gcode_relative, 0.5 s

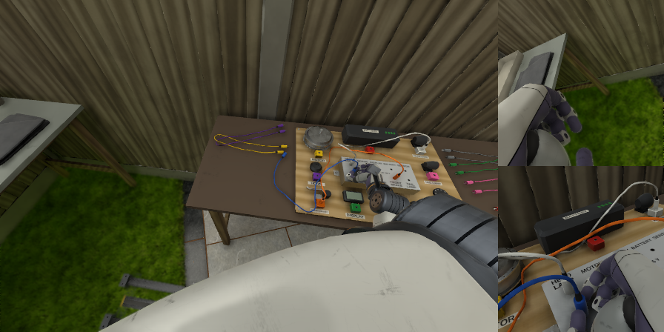R 344 -548 860, 71 10 -70, 23 -97 9, 3, tips 18 33 106, 18 59 108, 6 44 74, -10 40 65, -21 38 59. L 390 470 1136, 0 0 -100, -100 1 0, 10, tips 17 -29 107, 18 -65 108, 6 -43 74, -10 -40 66, -21 -40 59. Base. Head -22 55. Camera 116 -26 1474, 53 -22 -82, -38 -93 0

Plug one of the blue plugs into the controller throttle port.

T1 G91 G1 X0.0 Y0.0 Z0.0 A0.0 B0.0 C0.0 S0.0
T1 M100 (thumb) 3.7 28.7 -20.7
T1 M100 (index) 5.9 -25.2 -20.3
T1 M100 (middle) 0.1 -0.3 -5.5
T1 M100 (ring) 0.1 0.0 -5.0
T1 M100 (little) 1.1 0.6 -4.1
T2 G91 G1 X0.0 Y0.0 Z0.0 A0.0 B0.0 C0.0 S10.0
